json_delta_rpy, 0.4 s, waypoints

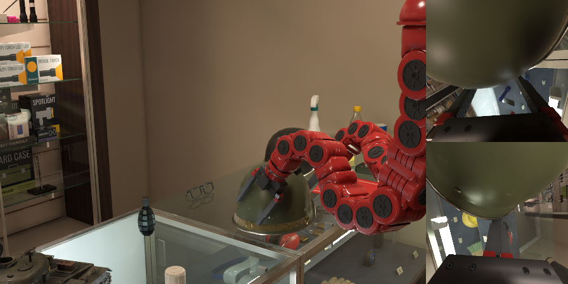R 621 -215 1021, 57 23 -79, 82 -24 52, 0. L 629 58 1057, 56 5 -83, -82 11 -55, 80. Camera -171 1182 1577, 62 -75 -23, -77 -63 -2

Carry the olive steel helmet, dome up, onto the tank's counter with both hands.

{"right": {"position": {"x": 2.3, "y": 51.7, "z": 13.4}, "rotation": {"roll": 1.2, "pitch": -0.3, "yaw": 1.2}}, "left": {"position": {"x": 1.9, "y": 38.4, "z": 14.4}, "rotation": {"roll": -1.2, "pitch": -0.3, "yaw": -0.8}}}
